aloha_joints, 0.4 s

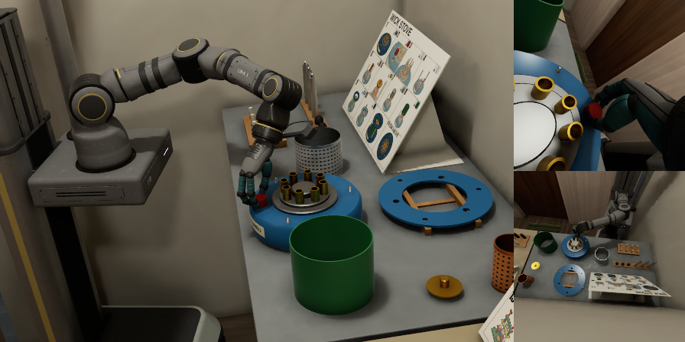R joints -21 75 -82 73 37 80 82, 479 -250 74, 0 0 -100, -61 -80 0, 20, tips 3 24 103, 21 56 105, 6 56 105. Torso joints 487. Base. Camera 693 -1377 734, -16 87 -46, 99 13 -10
[-0.367, 1.317, -1.430, 1.267, 0.647, 1.392, 1.426, 0.24, 0.003, 0.024, 0.103, 0.021, 0.056, 0.105, 0.006, 0.056, 0.105, 0.487, 0.000, 0.000, 0.000]

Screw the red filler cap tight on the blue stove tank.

[-0.329, 1.329, -1.428, 1.206, 0.647, 1.462, 1.503, 0.04, 0.016, 0.039, 0.099, 0.019, 0.047, 0.103, 0.005, 0.050, 0.102, 0.487, 0.000, 0.000, 0.000]
